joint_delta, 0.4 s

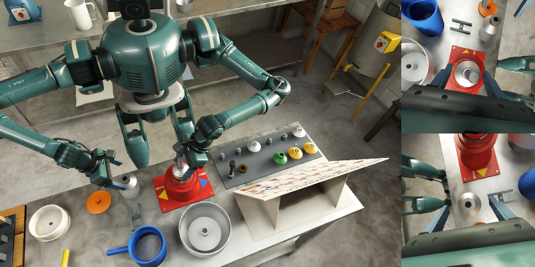R joints 109 73 -124 126 -73 51 -48, 347 -201 120, 1 49 -87, 100 0 0, 92. L joints 74 34 -79 111 -93 68 -16, 408 0 144, 0 -49 -87, -100 0 0, 70. Torso joints 413. Base. Camera 844 -93 926, -57 21 -80, 35 94 1

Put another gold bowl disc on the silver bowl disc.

R500500500500500500501500 L512511513509519514500500 B500500500
